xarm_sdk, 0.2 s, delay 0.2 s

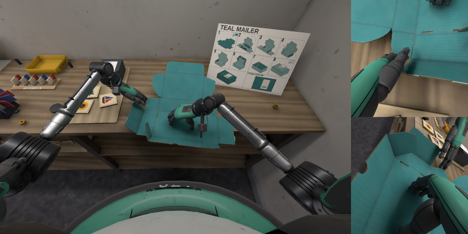R 414 -35 877, 1 2 -100, 31 95 2, 84, tips 15 -3 124, 21 96 125, 4 96 125, -12 97 122, -28 97 106. L 512 225 901, -19 30 -93, -49 79 36, 26, tips 55 -104 74, 15 -137 103, 3 -153 101, -18 -145 97, -40 -123 85. Base. Head -1 55. Camera 78 -1 1438, 57 -1 -82, -2 -100 0
right.set_servo_cartesian([413.9, -35.2, 876.6, 179.0, 0.3, 161.9])
right.set_gripper_position(742)
right.move_thumb(15.4, -3.0, 124.2)
right.move_index(21.0, 96.0, 125.4)
right.move_middle(3.6, 95.6, 125.4)
right.move_ring(-12.5, 96.9, 121.6)
right.move_little(-27.7, 96.7, 106.3)
left.set_servo_cartesian([512.4, 224.9, 901.3, 159.0, 0.0, -148.2])
left.set_gripper_position(230)
left.move_thumb(55.1, -103.9, 74.3)
left.move_index(15.4, -136.5, 102.9)
left.move_middle(3.4, -153.3, 101.4)
left.move_ring(-17.6, -144.7, 97.4)
left.move_little(-39.7, -123.1, 84.9)
base.move(0.0, 0.0, 0.0)
head.move(-1.1, 54.7)

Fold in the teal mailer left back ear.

right.set_servo_cartesian([411.9, -36.3, 867.4, 179.8, -0.1, 162.3])
right.set_gripper_position(739)
right.move_thumb(12.8, 1.0, 125.1)
right.move_index(21.0, 96.5, 125.4)
right.move_middle(4.4, 101.9, 126.4)
left.set_servo_cartesian([452.9, 201.3, 928.0, 158.3, 0.1, -154.1])
left.set_gripper_position(262)
left.move_thumb(55.3, -103.8, 74.4)
left.move_index(27.0, -144.2, 96.4)
left.move_middle(4.9, -152.8, 102.0)
left.move_ring(-17.6, -145.0, 96.8)
left.move_little(-39.8, -123.2, 84.8)
base.move(0.1, -0.2, -0.1)
